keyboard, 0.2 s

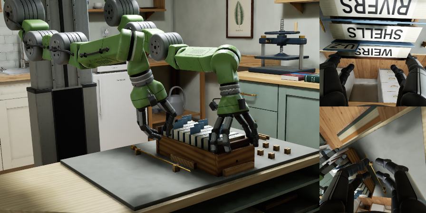R -4 284 1123, 29 94 20, -93 32 -18, 13, tips 18 -15 147, 18 14 146, -18 15 147, -18 -15 146. L 220 351 1200, 11 98 -18, 81 1 58, 126, tips 18 80 144, 18 -76 144, -18 -56 149, -18 56 149. Base. Camera 446, -1 19 98, 100 3 0

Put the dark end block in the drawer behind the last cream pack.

L> thumb 0 5 -4 index 0 -8 -4 middle 0 -19 -5 ring 0 19 -5
